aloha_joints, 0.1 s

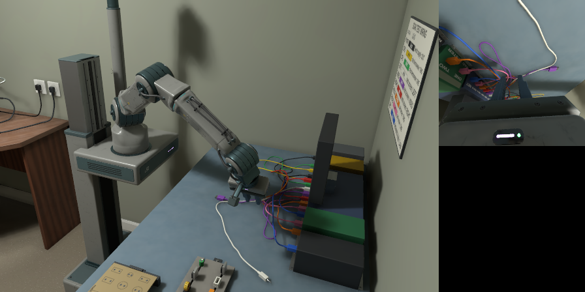R joints 42 55 25 70 10 69 -116, 635 -190 107, 6 51 -86, -100 7 -2, 25. Torso joints 521. Base. Camera 838 -1073 710, -31 85 -43, 93 36 3
[0.728, 0.951, 0.430, 1.226, 0.174, 1.200, -2.018, 0.22, 0.521, 0.000, 0.000, 0.000]

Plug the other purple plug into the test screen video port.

[0.705, 0.963, 0.460, 1.214, 0.075, 1.320, -2.190, 0.25, 0.521, 0.000, 0.000, 0.000]
